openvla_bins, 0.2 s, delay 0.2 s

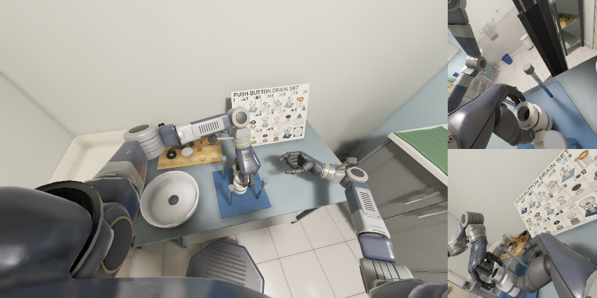R 247 64 602, -97 25 -2, -21 -77 61, 28, tips 15 17 124, 15 76 125, 7 44 74, -10 40 66, -22 39 59. L 73 109 599, 0 62 79, -37 -73 57, 60, tips 15 -9 125, 24 -84 126, 6 -84 125, -10 -41 64, -21 -39 59. Base. Head 13 52. Camera 663, 0 -62 -79

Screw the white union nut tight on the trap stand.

128 128 128 128 128 128 73 128 128 128 128 128 128 128 128 128 128 128 128 128 128 128 128 128 128 130 77 63 162 128 128 128 128 128 128 128 128 128 128 129 129 128 128 128 128 128 128 128 128
